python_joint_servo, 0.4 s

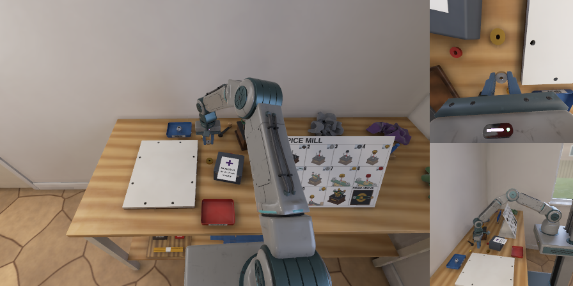R joints -1 62 21 75 -26 48 28, 666 144 55, 0 0 -100, -1 100 0, 25. Torso joints 591. Base. Head -3 49. Camera 2 147 800, 66 -3 -75, -5 -100 0
arm.servo_j([-0.016, 1.084, 0.375, 1.304, -0.446, 0.839, 0.493])
arm.gripper.move(0.025)
torso.move(0.591)
base.move(0.000, 0.000, 0.000)
head.move(-0.051, 0.849)

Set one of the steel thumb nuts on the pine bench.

arm.servo_j([-0.047, 1.112, 0.329, 1.298, -0.418, 0.794, 0.629])
arm.gripper.move(0.000)
